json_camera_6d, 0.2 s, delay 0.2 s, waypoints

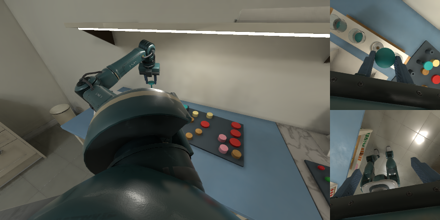R 321 217 -2, 0 78 63, 25 61 -75, 110. L -87 -177 690, -1 52 85, 100 4 -1, 42. Base. Head 75 39. Camera 571, 0 -78 -62
{"right": {"position": [0.321, 0.217, -0.002], "rotation": [0.968, -0.157, 0.196, 0.251, 0.606, -0.755], "gripper": 0.110}, "left": {"position": [-0.087, -0.177, 0.690], "rotation": [0.042, -0.853, 0.520, 0.999, 0.043, -0.010], "gripper": 0.042}, "base": [0.000, 0.000, 0.000], "head": [1.316, 0.674]}

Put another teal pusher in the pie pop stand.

{"right": {"position": [0.321, 0.217, -0.002], "rotation": [0.968, -0.157, 0.196, 0.251, 0.606, -0.755], "gripper": 0.110}, "left": {"position": [-0.106, -0.182, 0.699], "rotation": [0.018, -0.858, 0.513, 1.000, 0.027, 0.010], "gripper": 0.035}, "base": [0.000, 0.000, 0.000], "head": [1.314, 0.674]}
